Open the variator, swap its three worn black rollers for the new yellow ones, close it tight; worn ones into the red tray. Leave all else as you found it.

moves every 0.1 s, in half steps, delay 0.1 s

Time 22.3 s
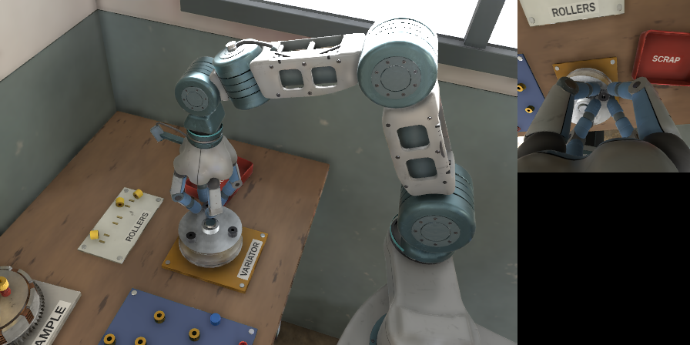C543 R481669409500600500597500526023t500479657i521500658m500521657r480500657e546579392

hold
R500500500502504500500
Rr497500501
Rr497500501
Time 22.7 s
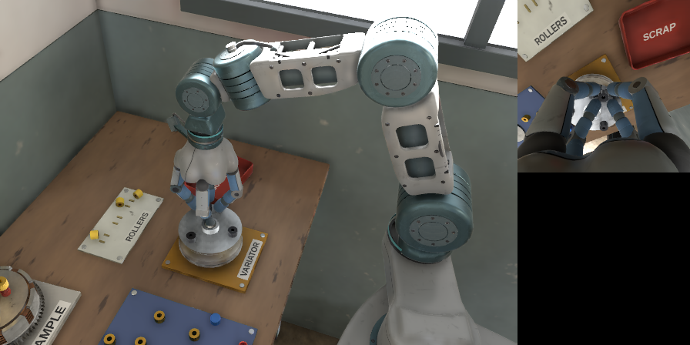C543 R481670409500600500600500495023t500479657i521500658m500521657r480500657e546578392

Rr496500501
Rt500505500i494500500m500495500r503500501
R500500500500498500500
R500502500t500505500r504500501
R500502500500496500500t500501499i497500498m500499499r502500499
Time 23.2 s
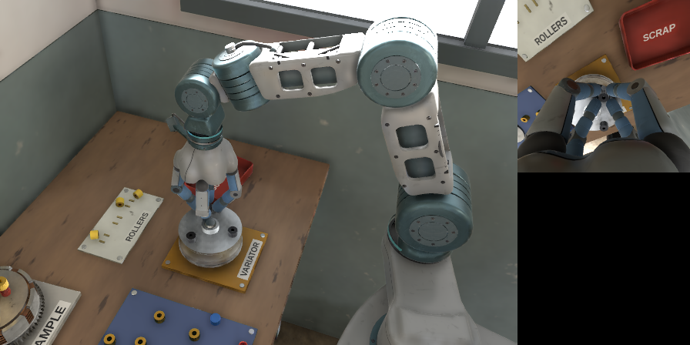C543 R481670409500600500600500496016t500483658i517500658m500518658r482500658e546578392

R500502500500472500500t500506497i489500494m500490495r510500495
R500502500500428500500t500511494i481500489m500482490r518500490
R500500500500396500500t500512493i480500488m500480489r519500488e500506502
R500500500500386500500t500513493i478500487m500479488r521500487
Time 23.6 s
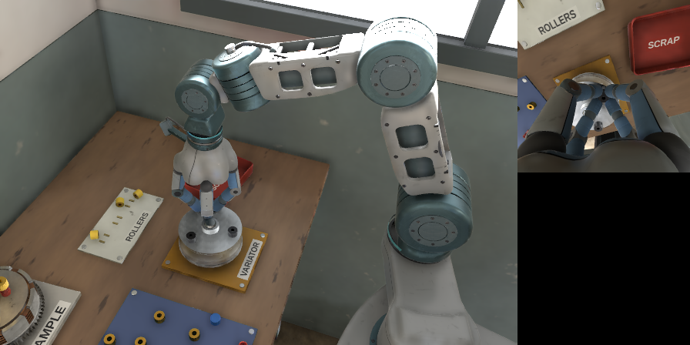C543 R481670409500600500598500520013t500484657i516500657m500516657r484500657e546578392

R500498500500384500500
R500498500500384500500r520500488
R500498500500384500500
R500498500500384500500
